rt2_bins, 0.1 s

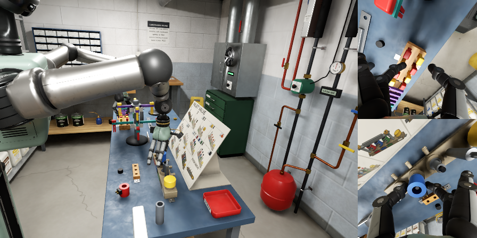R 537 -72 86, -2 -2 -100, -73 -69 2, 32, tips 0 -27 145, 23 93 138, 0 23 146, -23 85 142. L 490 480 118, 0 0 -100, -98 -22 1, 47, tips 0 33 145, 23 -102 129, 0 -32 147, -23 -102 129. Base. Camera 204 -818 564, 45 82 -35, 88 -47 5

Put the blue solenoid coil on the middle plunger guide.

0 128 128 125 128 128 128 221 128 128 128 128 128 128 128 128 128 128 128 128 128 128 128 128 128 128 160 128 128 128 128 128 128 128 128 128 128 128 128 128 128 128
